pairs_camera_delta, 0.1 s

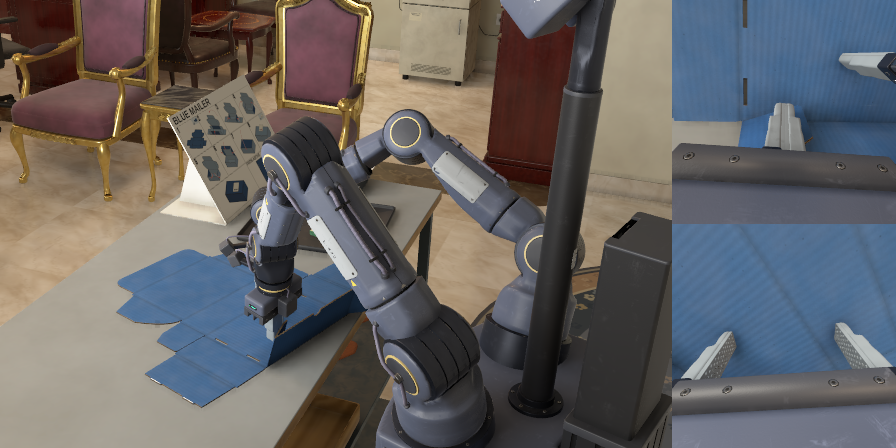R -140 167 1773, -3 90 44, -37 -41 83, 110. L -120 209 1621, -5 80 60, 62 -45 64, 0. Base. Camera 945, 2 -90 -44

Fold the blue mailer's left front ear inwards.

R: position x=+2 y=+8 z=+3 rotation rx=+0.0 ry=-0.2 rz=-0.5 | L: position x=-31 y=+1 z=-11 rotation rx=-0.1 ry=+0.0 rz=-0.1 grip=+1 | base forward=+0 left=+0 turn_left=+0.0
